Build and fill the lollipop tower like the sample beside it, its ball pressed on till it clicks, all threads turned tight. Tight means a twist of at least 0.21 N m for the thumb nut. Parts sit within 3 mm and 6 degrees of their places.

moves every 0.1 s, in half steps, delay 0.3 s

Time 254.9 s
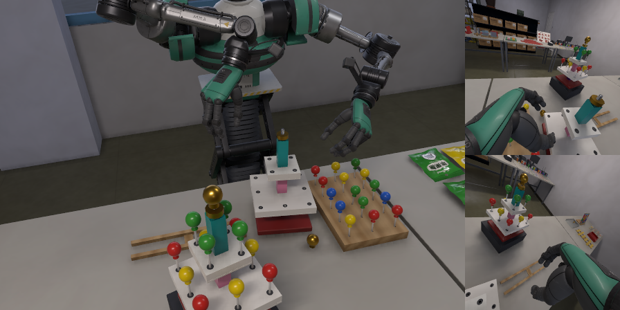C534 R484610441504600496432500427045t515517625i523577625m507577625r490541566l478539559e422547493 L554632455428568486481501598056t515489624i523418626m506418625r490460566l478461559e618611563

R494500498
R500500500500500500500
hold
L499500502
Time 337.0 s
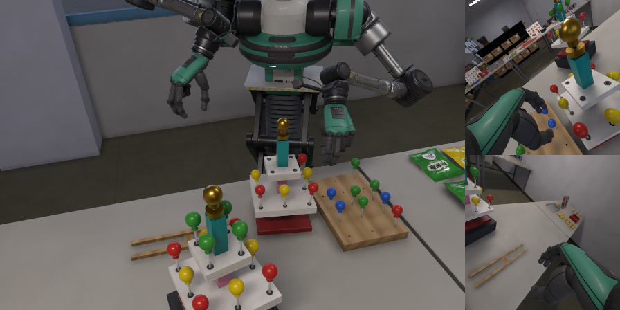C534 R464610468504600494415500448045t515517625i523577625m507577625r490541566l478539559e427550547 L554644455489599488499512599040t515481624i524425625m507426625r490460562l478460556e632627522

L589518443481520495500r500500502
L588518444481520495500
L581526449485518496500
L569534455487516497500
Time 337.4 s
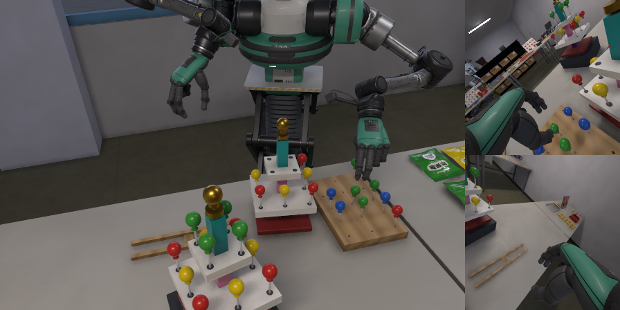C534 R464610468504600494415500448045t515517625i523577625m507577625r490541566l478539559e427550547 L571647444492597479515522596040t515481624i524426625m507425625r490460564l479461559e648615531

L542540472491510498500
L517540488496504499500
L504526498
L500508500
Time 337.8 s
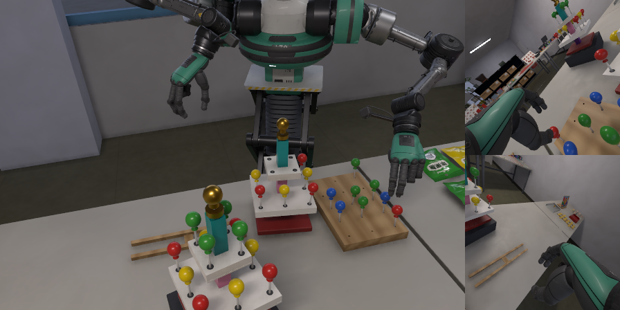C534 R464610468504600494415500448045t515517625i523577625m507577625r490541566l478539559e427550547 L589652432492594468529533590040t515481624i524426625m507425625r490460566l479461559e654606535

hold
hold
L500516500t500498500i500503500m500503500
L500534497t500496500i500505500m500505500
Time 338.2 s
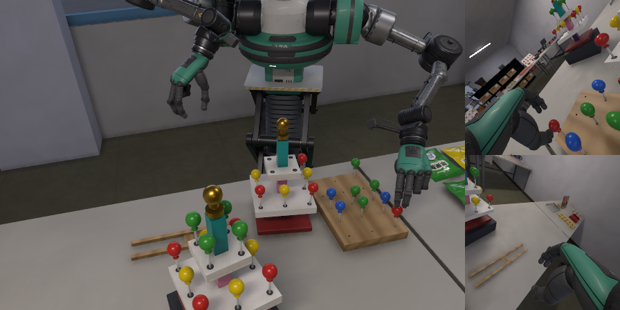C534 R464610468504600494415500448045t515517625i523577625m507577625r490541566l478539559e427550547 L594659429491593465533535588040t515481624i524426625m507425625r490460566l479461560e653608536

L501536498t500496500i500505500m500505500
L500526500t500496500i500505500m500505500
L500516500t500497500i500505500m500505500
Lt500497500i500505500m500505500
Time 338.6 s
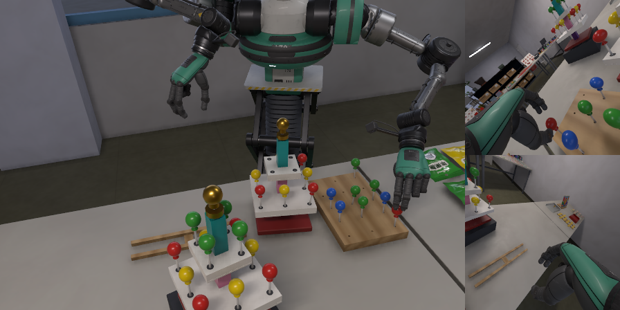C534 R464610468504600494415500448045t515517625i523577625m507577625r490541566l478539559e427550547 L594663429491593465532535588036t515479624i524428625m507428625r490460566l479461560e652610536

Lt500497500i500505500m500505500
Lt500496500i500505500m500505500
Lt500496500i500505500m500505500
Lt500499500i500501500m500501500
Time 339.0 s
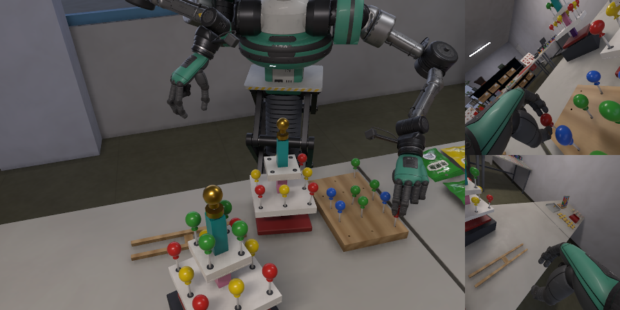C534 R464610468504600494415500448045t515517625i523577625m507577625r490541566l478539559e427550547 L594667428491593465532535588025t515475624i524435625m507435625r490460566l479461560e651612536

Lt500494499i499503499m500502499r500500499
L500496500t501488497i499505498m499504497r500500497l500500497
L499480502t501485496i498507498m499507497l501500497
L499458502t502486496r500500497
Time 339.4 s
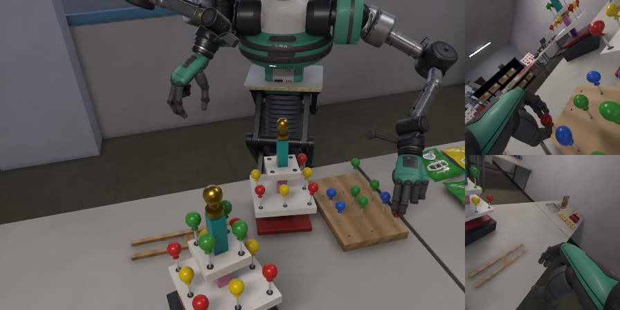C534 R464610468504600494415500448045t515517625i523577625m507577625r490541566l478539559e427550547 L593667428491593465532536588021t515474625i524438626m507438626r490460566l479461559e651612536

L499436502t502485496i499509497m500507498r500500497l501499497
L492422507
L471426523r500500497l500500498
L449438541500502500500r500500497l500500498
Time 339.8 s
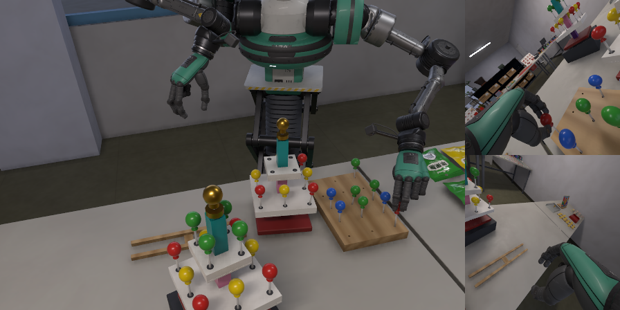C534 R464610468504600494415500448045t515517625i523577625m507577625r490541566l478539559e427550547 L593662429491593465532535588018t515472624i524438626m506439625r490460563l479461557e652610536

L434450555499504502500
L427460560500506503500
L424464560r499499498l500499498
L424464560502504501500e490518487
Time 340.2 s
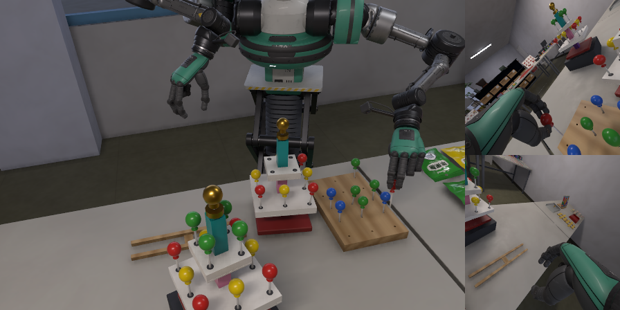C534 R464610468504600494415500448045t515517625i523577625m507577625r490541566l478539559e427550547 L587647433491593465533536587018t515472624i525439625m506440625r491460559l479460554e655603536

L426464561502506501500
L426464561502506501500r500498499l500499499
L426464561
L424464560502504501500
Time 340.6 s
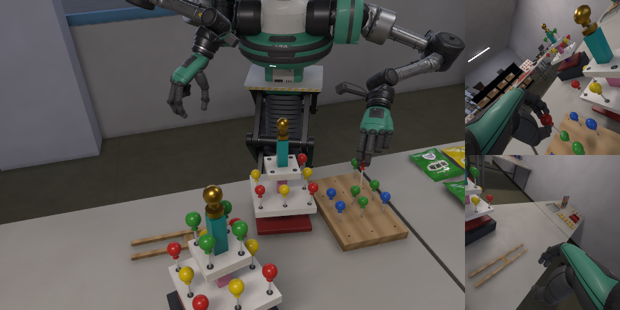C534 R464610468504600494415500448045t515517625i523577625m507577625r490541566l478539559e427550547 L571638447489593465535536586018t515472624i525439625m506440625r490459557l479459551e654605535

L424464560502506501500
L423466559500506500500
L420470556500506500500
L413474551502506501500e413540446
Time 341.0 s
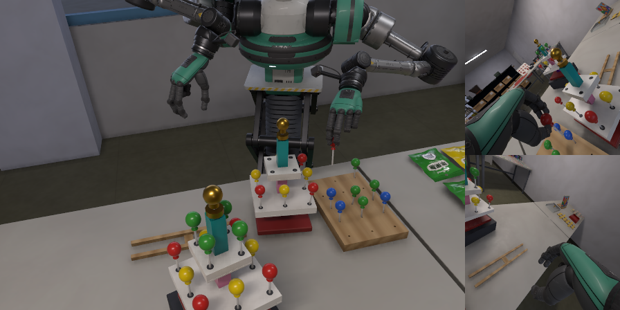C534 R464610468504600494415500448045t515517625i523577625m507577625r490541566l478539559e427550547 L554631460487593466537536585018t515472624i525439625m506440625r490457556l478458551e647615529

L409484540502506501500e404532447
L405494527e399528453
L404512508502504501500
L408528488502506501500
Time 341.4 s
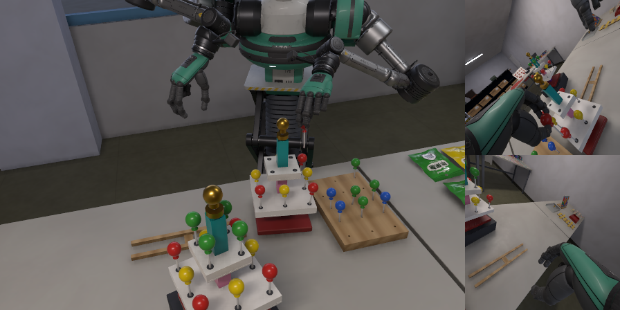C534 R464610468504600494415500448045t515517625i523577625m507577625r490541566l478539559e427550547 L537624472485593468541536584018t515472624i525439625m506440625r490457556l478458551e631625518

L419546467
L434554455
L454558461
L476558473500502503500
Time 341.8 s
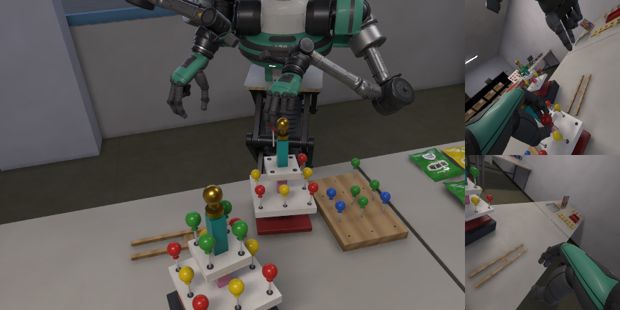C534 R464610468504600494415500448045t515517625i523577625m507577625r490541566l478539559e427550547 L516626474484594469544535583018t515472624i525439625m506440625r490457556l478458551e610630511

L491552485
L499540494499500502500e513506510
L501522498
hold
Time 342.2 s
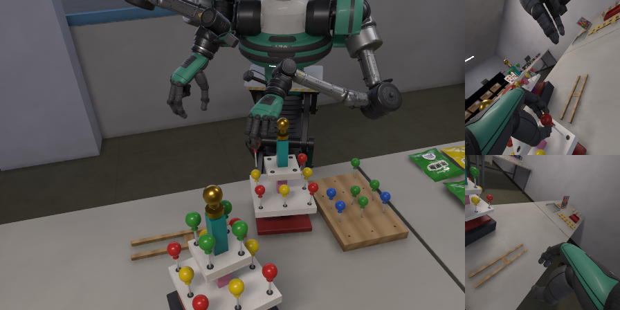C534 R464610468504600494415500448045t515517625i523577625m507577625r490541566l478539559e427550547 L505638467483594470545535583018t515472624i525439625m506440625r490457556l478458551e603633511

hold
hold
L501500498
L501502496
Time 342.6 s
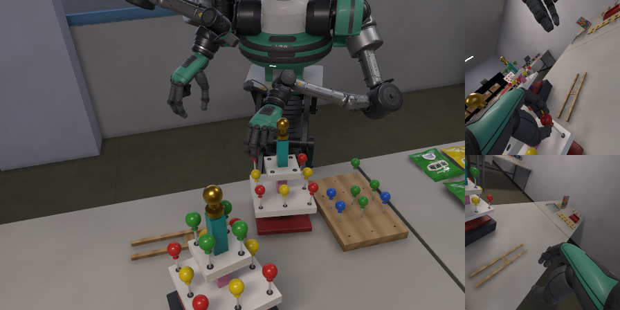C534 R464610468504600494415500448045t515517625i523577625m507577625r490541566l478539559e427550547 L504644466483594469544535582018t515472624i525439625m506440625r490457556l478458551e605634512

L501508498i497509497m500505498
L500512500
L500510500
hold
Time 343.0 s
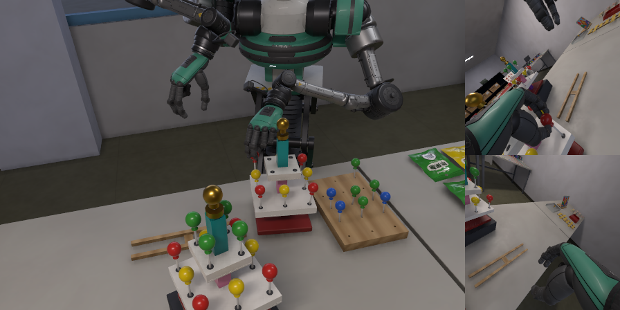C534 R464610468504600494415500448045t515517625i523577625m507577625r490541566l478539559e427550547 L504644465483594469544535582018t515472624i525439625m506440625r490457556l478458551e605634512

hold
hold
L500498500
L500492500
L500492500
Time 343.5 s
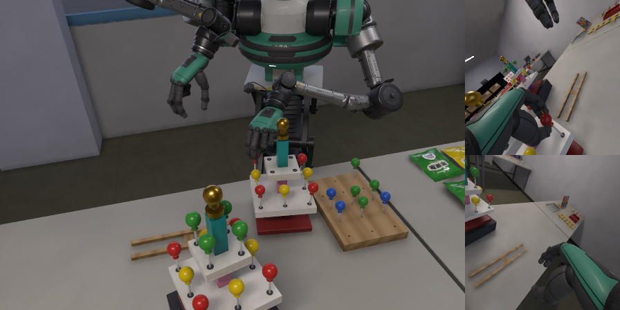C534 R464610468504600494415500448045t515517625i523577625m507577625r490541566l478539559e427550547 L504645465482593469544536582018t515472624i524438625m506440625r490457556l478458551e605634513

hold
hold
hold
hold
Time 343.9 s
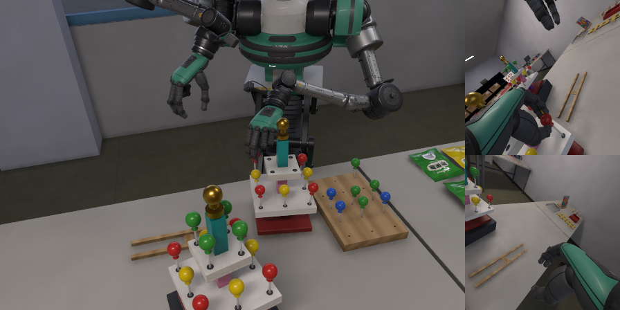C534 R464610468504600494415500448045t515517625i523577625m507577625r490541566l478539559e427550547 L504644465483594469544535582018t515472624i524438625m506440625r490457556l478458551e605634513

hold
L500500500
L500502500
L499508502
L499510502
L500506500
hold
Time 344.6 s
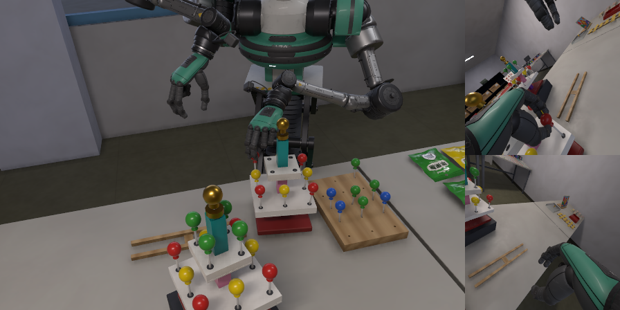C534 R464610468504600494415500448045t515517625i523577625m507577625r490541566l478539559e427550547 L504645465483594469544535582018t515472624i524438625m506440625r490457556l478458551e605634513

L500500500
hold
L500500500t502487496i499509497m500505498
L503506500503500502500t502489498i499508498m500504499
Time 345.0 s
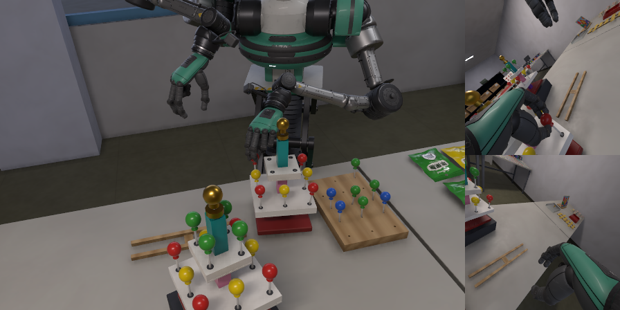C534 R464610468504600494415500448045t515517625i523577625m507577625r490541566l478539559e427550547 L504646465483594469544535582018t515472624i524438625m506440625r490457556l478458551e605635513

L506514499503500505500t502490498i499507498m500503499
L507514501t501491498m500502499
L505510504502500501500t501492498i498506498
Ll500500501
Lt501493498r500500501
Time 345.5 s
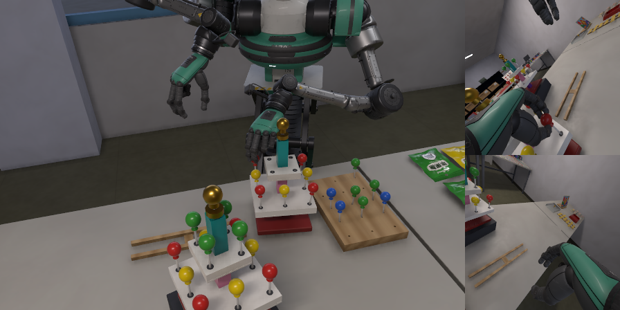C534 R464610468504600494415500448045t515517625i523577625m507577625r490541566l478539559e427550547 L505648465481594471544535583018t515473624i524438626m506440625r490457556l478458551e606635514

Li499505499m500501500
Lr500500501l501501501
Lt501495499i500504499
Lt500498500i500502500m500501500l500499500
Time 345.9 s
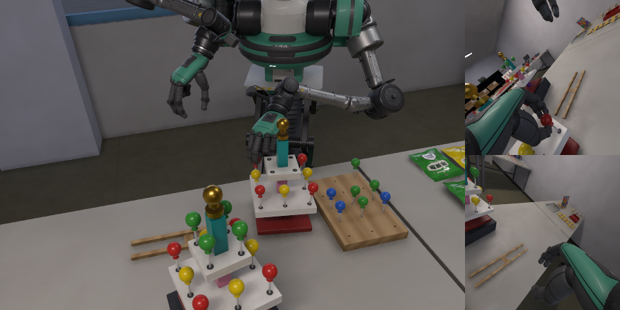C534 R464610468504600494415500448045t515517625i523577625m507577625r490541566l478539559e427550547 L505649465480594471543535583019t515473624i523438625m506440625r490457556l478458551e607636515

L502500501500498500500t500501500i500500499m500500499r500500499l499499499
Lt500501500i499499500m500499500
L500496500500502500500t500502500i499498500m500498500
L500476500t500502500i500497500m500497500
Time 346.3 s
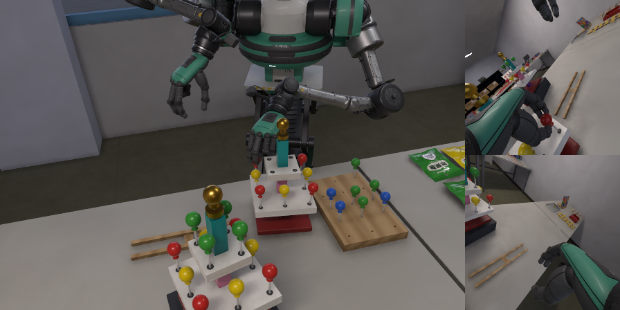C534 R464610468504600494415500448045t515517625i523577625m507577625r490541566l478539559e427550547 L505649465480594471543535583020t515474624i524438626m506439625r490458557l478459552e607636515

L507456501t500505500i500493500m500492500r500500502l501500501
L532448502506504499500t500507500i500490500m500488500r500503503l501501503
L563452504511506499500t500504500r500502506l501502505e556470491
L587466503514510498500r500501504l500501503
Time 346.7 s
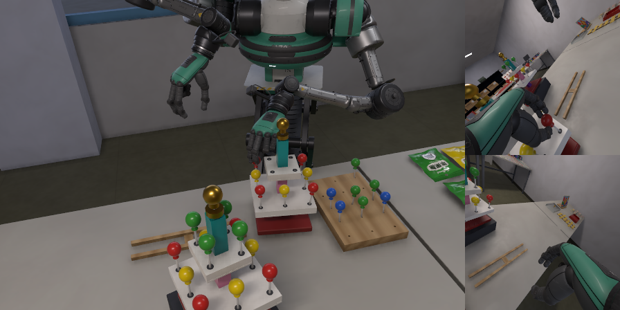C534 R464610468504600494415500448045t515517625i523577625m507577625r490541566l478539559e427550547 L506647465480594471544535583024t515476624i523436626m506437625r490458556l477458551e607635514

L601480498517512498500r500500503l501502503
L606490492520512498500r500500502l501501503
L605498487518512497500r500500502l501501503
L603508480518512497500r500500502
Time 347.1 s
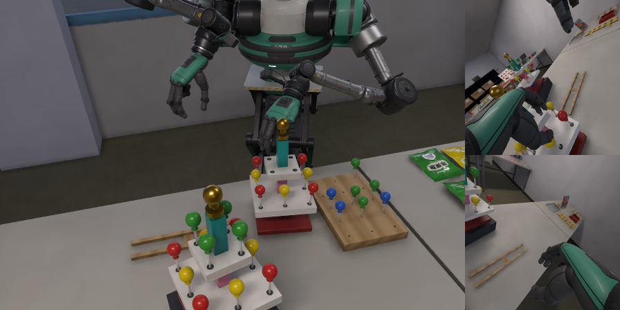C534 R463610468504600494415500448045t515517625i523577625m507577625r490541566l478539559e427550547 L517638466480595478548529583040t515481624i523426626m506426625r490460562l478460555e618629513

L600514474518512497500r500500502l500500501
L596522466518512497500l500500501
L592530461518512497500
L588538457518510497500
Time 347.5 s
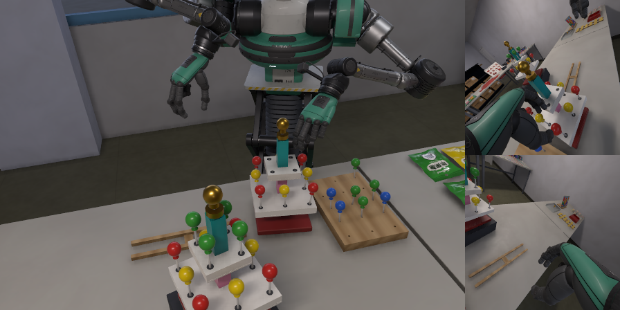C534 R464610468504600494415500448045t515517625i523577625m507577625r490541566l478539559e427550547 L540637464480598493556517581041t515481624i523426626m506425625r490460564l479461559e639619521

L582546455517508495500
L568554457514508496500
L552558467510506497500
L531554481504504498500
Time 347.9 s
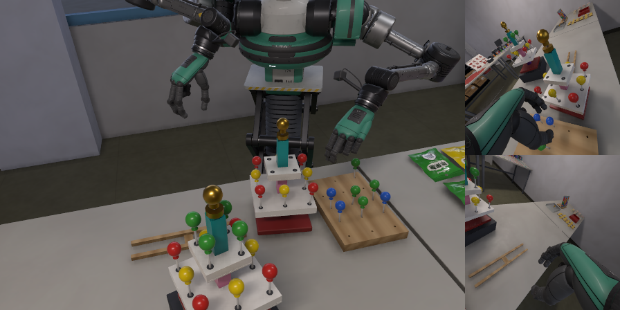C534 R464610468504600494415500448045t515517625i523577625m507577625r490541566l478539559e427550547 L559643458483598506562507578041t515481624i523426626m506425625r490460566l479461559e648610527

L512544494
L502526501
hold
L500500500
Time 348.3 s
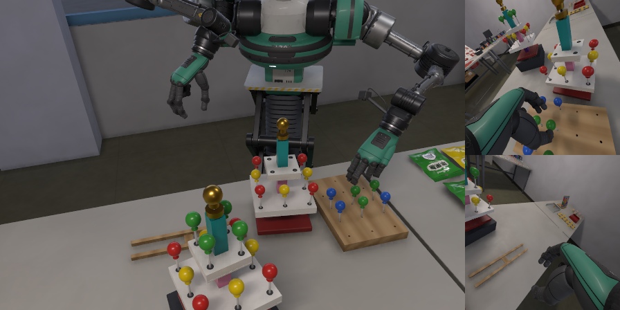C534 R464610468504600494415500448045t515517625i523577625m507577625r490541566l478539559e427550547 L573656450485598516567498575041t515481624i523426626m506425625r490460566l479461560e647611527

hold
L500502500t500497500i501504500m500503500
L500516500t500495500i501506500m500505500
L500532503t500495500i500507500m500505500
L500536503499500502500t500495500i500507500m500505500
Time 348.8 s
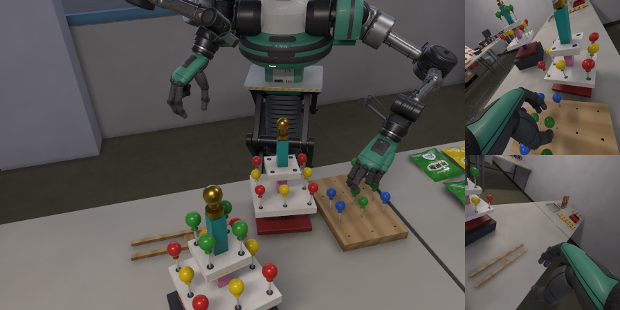C534 R464610468504600494415500448045t515517625i523577625m507577625r490541566l478539559e427550547 L573659450486598515567498574041t515481624i523426626m506425625r490460566l479461560e647612527

L500528500t500496500i500507500m500505500
L500514500t500495500i500507500m500505500
Lt500495500i500507499m500505500
L499500502t500495500i500507499m500505500
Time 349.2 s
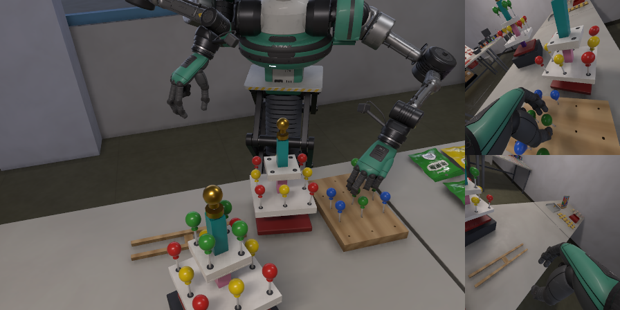C534 R464610468504600494415500448045t515517625i523577625m507577625r490541566l478539559e427550547 L573665450485598515567499575028t515476625i524434626m506431625r490460566l479461560e646614528

Lt500497499i499503499m500501499
Lt501491498i499504499m500502499r500500499l500499499
Lt502485496i498506498m500504498r500500497l501500497
Lt502484495i499507497m500506497l501500497
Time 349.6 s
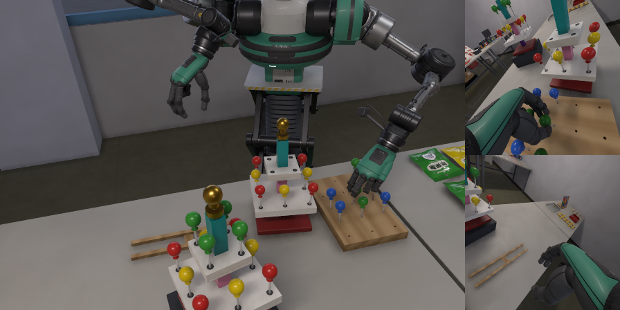C534 R464610468504600494415500448045t515517625i523577625m507577625r490541566l478539559e427550547 L573667450485598515567499575019t515473625i524441626m506437626r490460566l479461560e646615528

L500496500t502484495i498509497m500508497r500500497l501500497
L501478498t501485496r500500497l501500497
L501454498r500500497
L500430497r500500497l500500498
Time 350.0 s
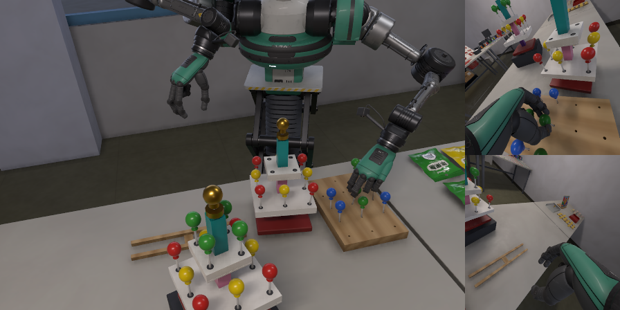C534 R464610468504600494415500448045t515517625i523577625m507577625r490541566l478539559e427550547 L573667450485598515567499575017t515471624i524440626m506436625r490460563l479461557e646615528

L492414497e504472485
L467412494500504500500t502484496r500499498l500499498
L439418490498508499500
L420426485498510499500
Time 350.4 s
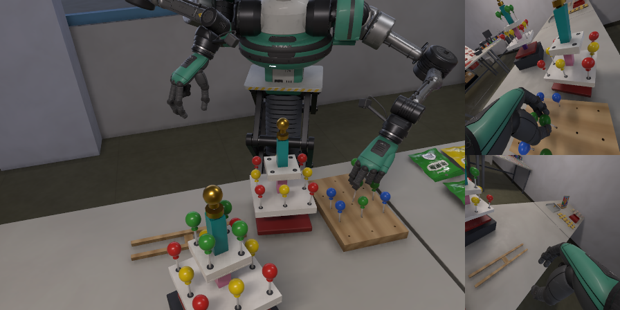C534 R464610468504600494415500448045t515517625i523577625m507577625r490541566l478539559e427550547 L573658449485598515567499575017t515471624i524441626m506437625r491460560l479461554e647612527

L414430486498510499500r499499499l500499499
L413430487498508499500
L415430488497508500500
L415430488497510500500r500499499l500499499
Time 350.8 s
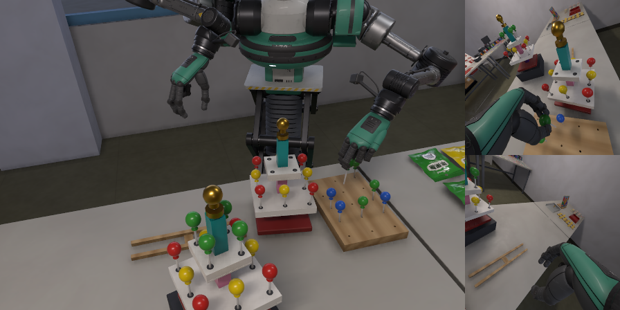C534 R464610468504600494415500448045t515517625i523577625m507577625r490541566l478539559e427550547 L562640447486598514570499571017t515471625i524441626m506437625r491459558l479460552e641611518

L415434488497510500500
L422452489497508500500
L436476490497506500500
L463506496497504500500
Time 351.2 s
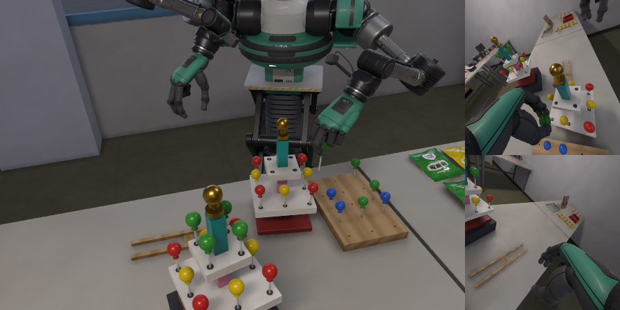C534 R464610468504600494415500448045t515517625i523577625m507577625r490541566l478539559e427550547 L545627445488598514574500567017t515471625i524441626m506437625r490459557l479459551e625610504

L488524498
L500522500
hold
hold
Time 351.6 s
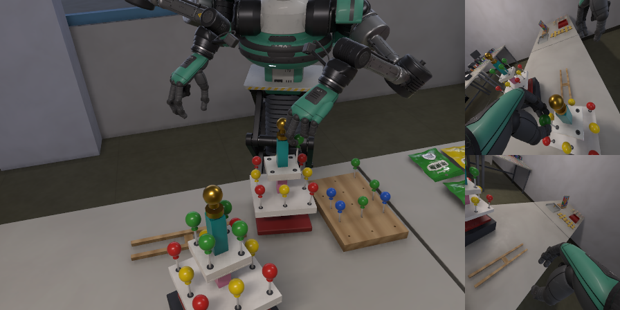C534 R463610468504600494415500448045t515517625i523577625m507577625r490541566l478539559e427550547 L529619442489598513578500562017t515471625i524441626m506437625r490458556l478458551e614608498

hold
L498502499
L498506499
L500510500
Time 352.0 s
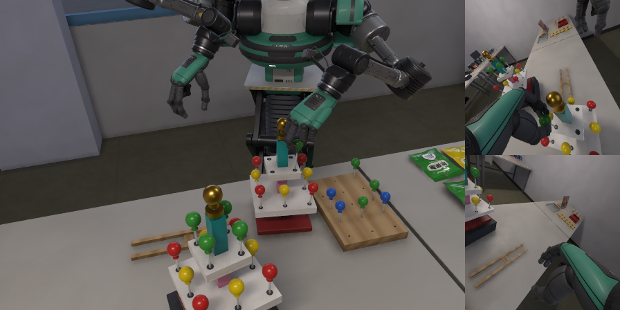C534 R464610468504600494415500448045t515517625i523577625m507577625r490541566l478539559e427550547 L529622442489598513578501562017t515471625i524441626m506437625r490458556l478458551e614609498

L500512500
L500508500
hold
hold
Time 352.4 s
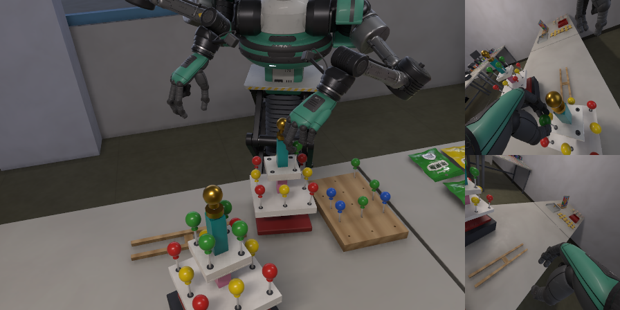C534 R464610468504600494415500448045t515517625i523577625m507577625r490541566l478539559e427550547 L529623442488598513578501562017t515471625i524441626m506437625r490458556l478458551e614610498

L499506502498500496500t503486496i499508498m499506498r500499499
L498514503497500495500t503488497i499507498m499505499
L499512502t502489497i499506498m500504499
L504510498498500499500t501490498
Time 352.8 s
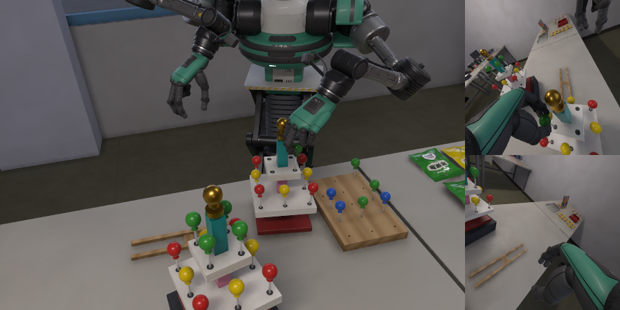C534 R464610468504600494415500448045t515517625i523577625m507577625r490541566l478539559e427550547 L529624442488598513578501562017t515471625i524441626m506437625r490458556l478458551e614610499

Lt501491498r499500500
Li499505499m500503499r499500501l500500501
L500502500t501492498r500500501
Lr500500501
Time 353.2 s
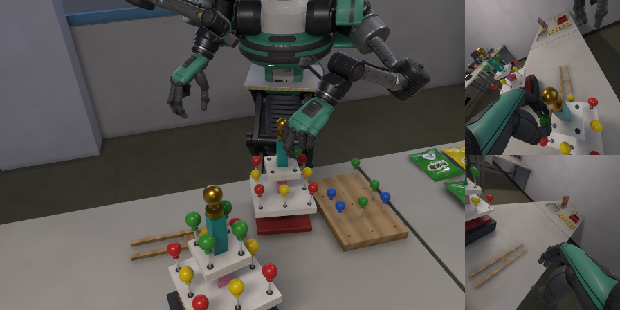C534 R464610468504600494415500448045t515517625i523577625m507577625r490541566l478539559e427550547 L529627442491599511578500562017t516471625i524441626m506437625r490457556l478458551e614611499

Lt501494498i499504498m500502499
Lt500498500i500501500m500501500
L500502500500498500500t500501500i500499500m500499500r500500499
Li500498500m500498500
L503498500501502498500t500501500i500498500m500498500
L509482492t500502500i500497500m500497500
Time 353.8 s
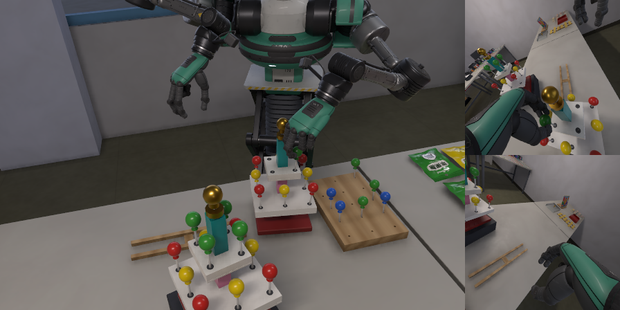C534 R464610468504600494415500448045t515517625i523577625m507577625r490541566l478539559e427550547 L529627442491599511578500562019t515473625i525440626m506437625r490457557l478458552e614611499

L522466482t500505500i500493500m500495500r500500501l500501501
L551474471500504500500t500509500i499487499m500490500r500503503l501502503
L576498469500510500500t500506500m500493500r500502506l500500503
L586532482502516501500t500502500r500501504l500500504e548502520
